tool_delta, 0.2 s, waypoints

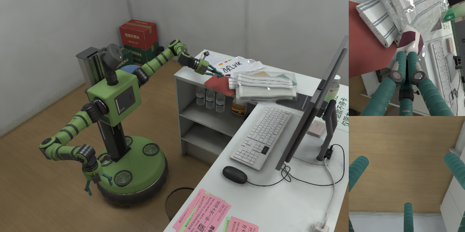R -434 1077 757, 0 100 0, 100 0 -1, 102. L 202 888 1362, 89 46 -6, 45 -89 -11, 4. Camera 1858, -5 66 75, 100 7 0

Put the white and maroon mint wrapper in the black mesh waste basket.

R500500500500500500501 L439455496502492506496
